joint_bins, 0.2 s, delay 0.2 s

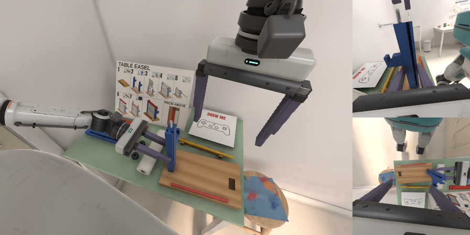R joints 117 6 -87 89 -63 96 -95, 370 41 321, 0 0 -100, 0 100 0, 128. L joints 46 89 -83 119 -14 39 -115, 342 180 132, 21 -92 -34, -97 -23 0, 39. Torso joints 332. Base. Camera 141 40 544, 62 35 -70, 49 -87 0

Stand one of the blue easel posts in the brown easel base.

128 128 128 128 128 128 128 255 126 125 127 125 129 128 124 59 128 128 128 128
